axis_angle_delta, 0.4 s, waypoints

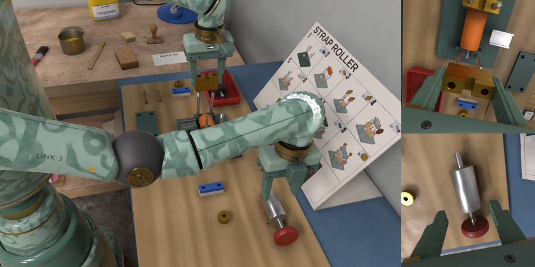R 611 -242 102, 0 -7 -100, 100 -1 0, 56. L 523 73 184, 0 0 -100, -100 1 0, 58. Base. Camera 330 -609 686, 19 69 -70, 97 -23 3

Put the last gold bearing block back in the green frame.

right position: -0.1 0.0 -5.1; rotation: -0.89 -0.19 -0.41 1.2
left position: 0.1 0.1 -1.8; gripper: 4.6
base: 0.0 0.0 0.0
